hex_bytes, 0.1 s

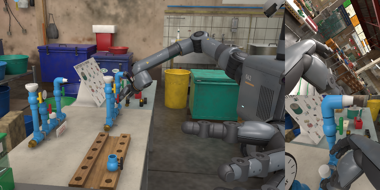R -118 410 1289, -65 76 5, 8 0 100, 65, tips 16 5 123, 27 87 125, 6 88 125, -13 40 67. L 74 136 243, -99 -7 -11, -11 -1 99, 96, tips 17 13 122, 29 -106 123, 6 -107 125, -18 -107 121. Base. Camera 479, 1 29 96, 100 -2 0

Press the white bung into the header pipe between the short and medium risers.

79680272580080080051F800800800800800800800800800800800800800800800800800800000800800800800800800800800800800800800800800800
